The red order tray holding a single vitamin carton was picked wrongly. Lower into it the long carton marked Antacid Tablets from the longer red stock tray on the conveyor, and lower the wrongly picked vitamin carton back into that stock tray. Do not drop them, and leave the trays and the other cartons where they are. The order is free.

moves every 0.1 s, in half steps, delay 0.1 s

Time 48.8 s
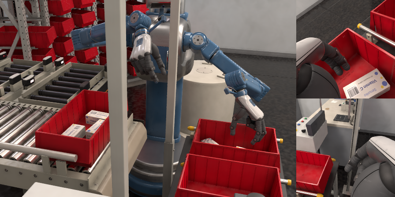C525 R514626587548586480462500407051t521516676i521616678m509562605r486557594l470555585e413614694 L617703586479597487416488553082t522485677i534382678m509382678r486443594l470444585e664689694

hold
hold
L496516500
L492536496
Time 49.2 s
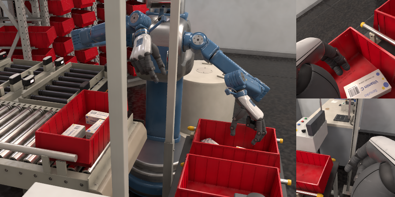C525 R514626587548586480462500407051t521516676i521616678m509562605r486557594l470555585e413614694 L618703586479597488415488551082t522485677i534382678m509382678r486443594l470444585e664688694

L492562496499500498500
L496576500499500498500
L499570503
L500550504
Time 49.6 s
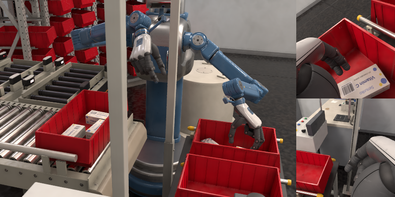C525 R514626587548586480462500407051t521516676i521616678m509562605r486557594l470555585e413614694 L617714585480597488415488551082t522485677i534382678m509382678r486443594l470444585e663693696

L500534504
L499524503
L499514503
hold
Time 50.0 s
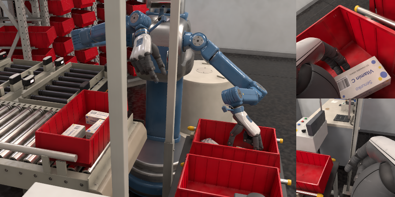C525 R514626587548586480462500407051t521516676i521616678m509562605r486557594l470555585e413614694 L617725585480597488415488551082t522485677i534382678m509382678r486443594l470444585e663696699

hold
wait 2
Lt500498500i500502500m500502500
Lt500495500i500505500m500505500
Lt500491500i500509500m500509500
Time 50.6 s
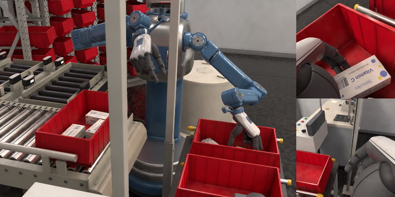C525 R514626587548586480462500407051t521516676i521616678m509562605r486557594l470555585e413614694 L617726585480597488414488551080t522484677i534383678m509383678r486443594l470444585e663696699

Lt499489500i500510500m500510500
Lt499500500i500501500m500501500
Lt500497500i500502500m500502500r500500499l500500499
Lt501493499i499503500m500503499r500500496l500500496
Lt501488498i499507499m500507498l501500496
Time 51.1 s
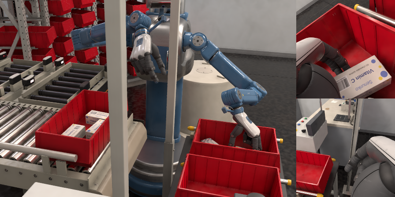C525 R514626587548586480462500407051t521516676i521616678m509562605r486557594l470555585e413614694 L617726585480597488414488551066t521477677i534390678m509390678r486443593l470444585e663696699

Lr500500496l501499496
Lt500490499i500507499m500507499r500500496l501499496
Lr500500496
Lm500506499r499499496l500499497
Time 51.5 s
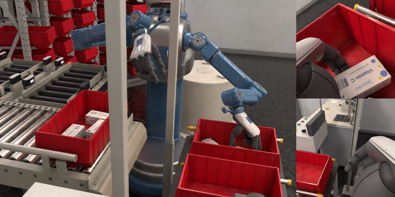C525 R514626587548586480462500407051t521516676i521616678m509562605r486557594l470555585e413614694 L617726585480597488414488551060t522474676i533392678m509393677r486443588l470443579e663696699

Lt500489499i499505500m500505499r499499496l500499497
hold
Lr500499496l500499497
Rt500499500i500502500 L499492503
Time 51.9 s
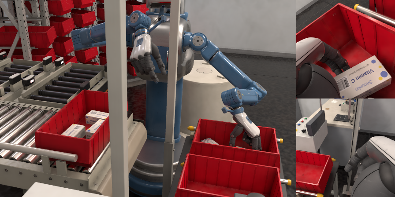C525 R514626587548586480462500407051t521516676i521616678m509562605r486557594l470555585e413614694 L617726585480597488414488551060t521474677i533393678m509393678r486442583l470442575e663696699

Rt500496500i500505500 L499478503e498490488
Rt500494500i500507500 L499458503i500505499r500498498l500499498
L498432501
L498410501
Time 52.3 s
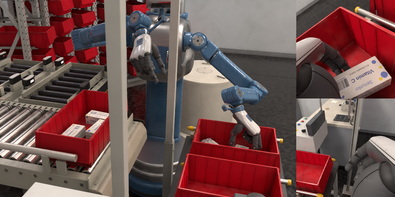C525 R514626587548586480462500407055t521514676i521619678m509562605r486557594l470555585e413615694 L617723585480597488414489550060t521474677i533393678m509393678r486441581l469441573e664695698

L496394501500502500500
L490388502500504500500e487462458
L480386499500508500500e491444452
L469388497502512499500e490436450
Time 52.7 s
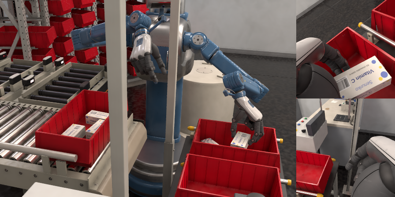C525 R514626587548586480462500407060t521511676i521623678m509562605r486557594l470555585e413614694 L616701585480597488415489551060t521474677i534393678m509393678r486440579l469440572e662688691

L453396494500516500500e477448449
R497498503 L437404491501522502500e463462447
R494504500498498501500 L419420489501530502500e469450450
R488508496499496503500 L410432488500534500500e482432458
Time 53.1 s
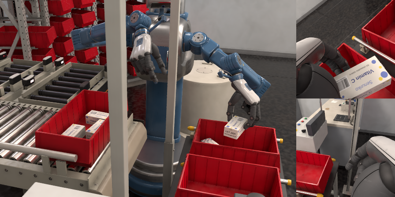C525 R514626587548586480462500407060t521510676i521623678m509562605r486557594l470555585e413614694 L606680583479597491422489561060t521474677i534393678m509393678r486440579l469440572e658676681

R487510494499496503500 L403444487499536503500e486426462
R487508494497496503500 L399452486499538503500e480434465
R483514494496494506500 L394460486499538503500e465456462
R477518489496492506500 L393466486498538505500
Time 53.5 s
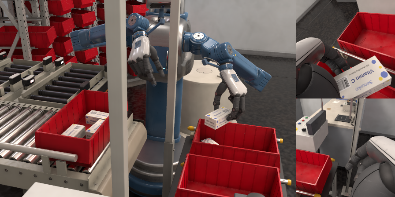C525 R512629585546586481465498406060t521510676i521623678m509562605r486557594l470555585e412616694 L586668580479598498440489579060t521474677i534393678m509393678r486440579l469440572e654661672

R475524486496492506500 L390474485498538505500
R475524486496492506500 L390480485497540503500t502489498r499499500
R475528486494490507500 L390486485499540503500
R475530486494490507500 L393490486499538503500
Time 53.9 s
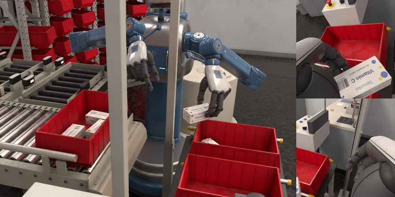C525 R507634582543588482471494404060t521510676i521623678m509562605r486557594l470555585e409619695 L563662577478597504466488593060t521474677i534393678m509393678r486440579l469440572e642658663

R475532486494490507500 L391494487497538503500e432498467
R477532485494490507500 L393498486497538503500e434498471
R491534488495492504500 L403500487497534503500
R505536492496494501500 L415500489497528503500
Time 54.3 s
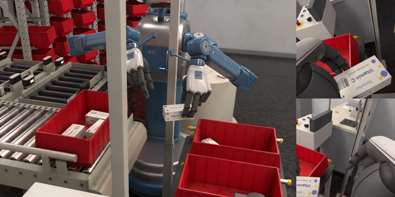C525 R502642577540590481480489403060t521510676i521623678m509562605r486557594l470555585e406623696 L540661574480597511494487599060t522474676i534393678m509393678r485439579l469440572e627656656

R513540495496496501500 L433500493497522503500
R513540495496498501500 L452502497499516503500
R522540496496498501500 L474502499499508503500
R530540500 Lt500490499
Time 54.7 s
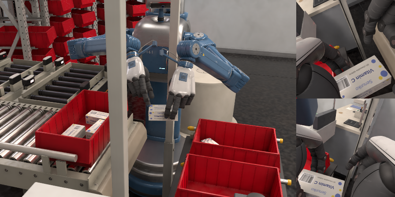C525 R504651575539590481484486402060t521510676i521623678m509562605r486557594l470555585e407628695 L525661572482597515513487598060t522474676i534393678m509393678r485439580l469440572e617655652

R530536502 L499498503
R524528502
R516522503
R511518502
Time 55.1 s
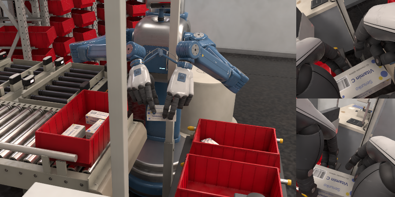C525 R510659574538590480484486402060t521510676i521623678m509562605r486557594l470555585e410632693 L524661571481597514513488598060t522474676i534393678m509393678r485439580l469440572e617656652

R508508504
R503500503
hold
hold
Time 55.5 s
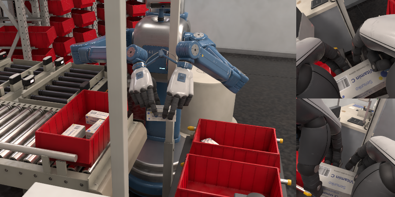C525 R512662574539590480484486402060t521510676i521623678m509562605r486557594l470555585e411633692 L524661571481597514513488598060t522474676i534393678m509393678r485439580l469440572e617656652

Rt500504500i500497500
Rt500507500i500494500
Rt500510500i500491500
Rt500511500i500490500
Rt500511500i500489500
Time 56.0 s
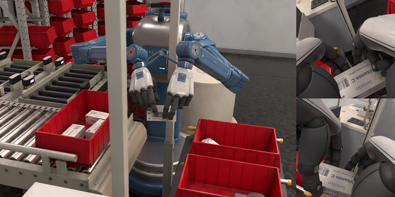C525 R512661574539590480484485402049t521518676i521616678m509562605r486557594l470555585e411633692 L524661571481597514513488598060t522474676i534393678m509393678r485439580l469440572e617656652

Rt500503500i500494500
Ri500498500m500500499r500500499l500500499
Rt501501500i501495500m500500496r500500496l500501497
Rt501507499i501492499m500499495l501501496
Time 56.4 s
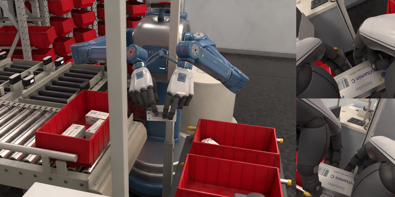C525 R512661574539590480484485402040t521524676i521610678m509562605r486557594l470555584e411633692 L524661571481597514513488598060t521474676i534393678m509393678r485439580l469440572e617656652

Rm500500495r500500496l501501496
Rt500510499i501487499m500500495r500500496l501501496
Rm500500496r500500496
Rm500500496r500501496l501501497
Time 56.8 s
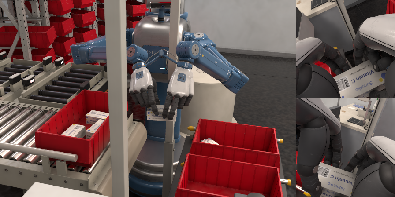C525 R512661574539590480484485402036t522527676i522608678m509562599r486557589l470557579e411633692 L524661571481597514514488598060t520474676i534394678m509393678r485439580l469440572e617656652

Ri501488498m500500496r500501496l500501497
Rm500500496r499501496l500501497
Rm500500496r499501496l500501497
Rm500501496r499501497l500501497
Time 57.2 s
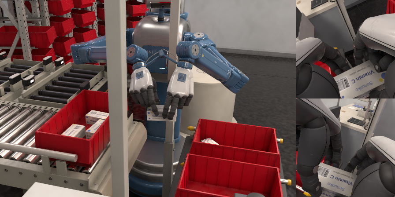C525 R512661574539590480484485402035t522528676i521607678m509562593r486558583l470558575e411633692 L524661571481597514514488598060t520475677i534394678m509394678r485439580l469440572e617656652

Lt502491499i500503499m499503499
Rm500502498r500502498 Lt501497500i500501500m500501500
L499496503t500501500i500499500m500499500
L499494503
Li500499500m500499500
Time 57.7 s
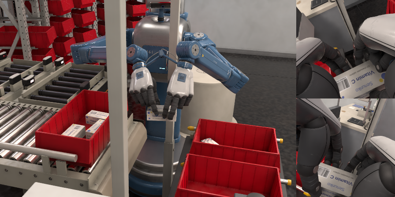C525 R512661574539590480484485402037t522527676i521607678m509564589r486560580l469559573e411633692 L524661571481597514514488598062t520476677i534394678m509393678r485439580l469440572e617656652

L501494502t501500500i500498500m500499500
L501494502t500502500i500496500m500497500
Lt501506500i500493500m500493500r500502503l501502503
Lt501510500i500491500m500490500r501504505l500502505
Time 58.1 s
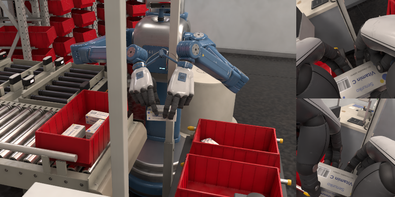C525 R512661574539590480484486402037t522527676i521607678m509564589r486560580l469559572e411633692 L525661571481597514513488598065t520478677i534391678m509392678r485439580l469440572e617656652

Lt501507500r500503509l501503508
Lt500503500r500501506l500501505
R497496503 L501494504r500500504l500500504
R487496505 L513472501r500500503l501500502
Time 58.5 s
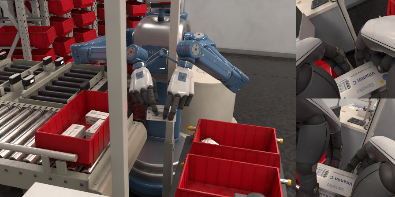C525 R512662574539590480484485402037t521527676i521607678m509564589r486560580l469559572e411633692 L525661571481597514513488598083t521486677i534383678m509382678r486443588l469443579e617656652

R475496507 L530448500r500500503l501500502
R460494508500502500500 L542428499r500500503l501500502
R448490509500506500500 L546426498r500500503l500500502
R434480501500514500500 L538436499r500500503
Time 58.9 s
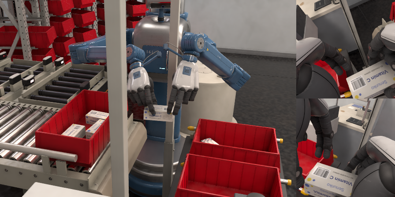C525 R507661575538590480484485402037t521527676i521607678m509564589r486560580l469559572e408633694 L530652571481597514513488598083t521486677i534383678m509382678r486443591l469443582e619651652

R426470496500524500500 L525454499l500501501e501468497
R427462488502530499500 L513474500l501501501e499480498
R432458483502534499500 Ll501501501
R437458479501536502500
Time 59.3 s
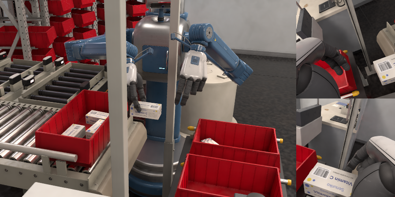C525 R494657574536590475471485405037t521526676i521607678m509564589r486560580l469559572e402630697 L537642570481597514513488598083t521486677i534383678m509382678r486443594l469444584e621645652

R439462480501536502500
R438464482501536502500
R438466482501536502500t501511499i501490499r499501499 L498496505
R437470481499536503500
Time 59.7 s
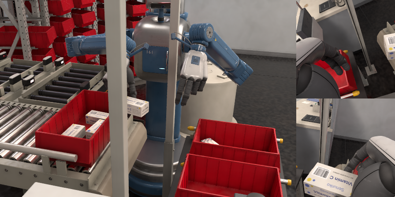C525 R479648568528590466445486418037t521526676i521607678m509564589r486560580l469559572e404624697 L537642570481597514513488598083t521486677i534383678m509382678r486443594l470444584e621645652

R439476480499536503500
R439482480501538502500
R439484480501538502500
R439490480501536502500
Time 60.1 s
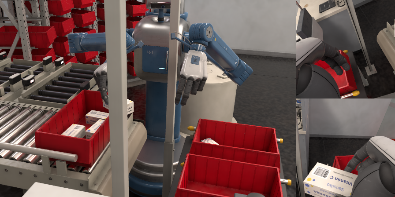C525 R465644563518590460425486435037t521527677i521607678m509564589r485560579l469559572e408619695 L537642570481597514513488598083t521486677i534383678m509382678r486443594l470444584e621645652

R437496481501536502500
R437502479499538503500
R439508478500538504500
R439516480499538503500
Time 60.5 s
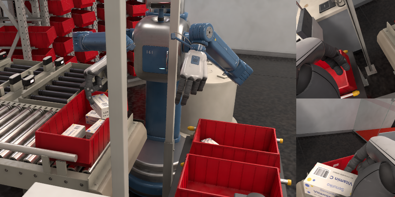C525 R451643557507590457411487457037t521527677i521607678m509564589r485560579l469559572e415617692 L537642570481597514513488598083t521486677i534383678m509382678r486443594l470444584e621645652

R440520482499536503500
R444528482499532503500
R454534485499528503500
R469536492499520503500
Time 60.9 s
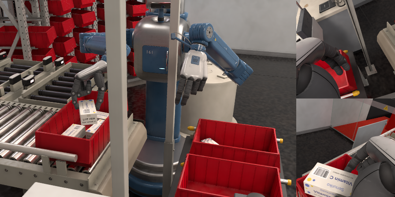C525 R438648552496590457403486481037t521527677i521607678m509564589r485560579l469559572e425618688 L537642570481597514513488598083t521486677i534383678m509382678r486443594l470444584e621645652

R482534498499512503500
R492522501
hold
R500496504500502500500
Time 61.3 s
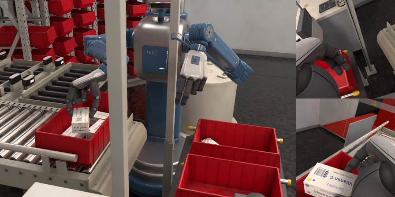C525 R433655550491590458401486491037t521527677i521607678m509564589r485560579l469559572e430621686 L537642570481597514513488598083t521486677i534383678m509382678r486443594l470445584e621645652

hold
hold
R498516507498498501500
R499538509497498499500
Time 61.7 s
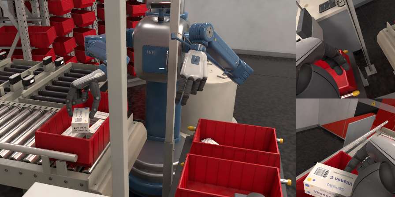C525 R433655550491590458401486491037t521527677i521607678m509564589r485560579l469559572e431621686 L537642570481597514513488598083t521486677i534383678m509382678r486443594l470444584e621645652

R499566509497498499500e490550495
R501582508
R500592506
R499588503
